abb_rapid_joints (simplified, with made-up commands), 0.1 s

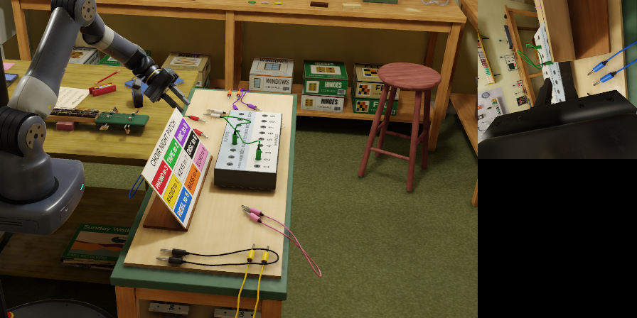R joints -71 51 75 -60 73 14, 401 421 172, 77 -31 -56, -61 -9 -79, 24. Torso joints 529. Base. Camera 772 -1329 998, -9 86 -49, 99 12 2
MoveAbsJ [-70.9,50.6,75.4,-60.2,72.7,14.3], v10, fine, tool0;
g_MoveTo 23.6;
Set_torso [529.5];
Set_base [0.0,0.0,0.0];

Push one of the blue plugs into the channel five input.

MoveAbsJ [-72.3,49.1,81.0,-64.4,67.2,5.9], v300, fine, tool0;
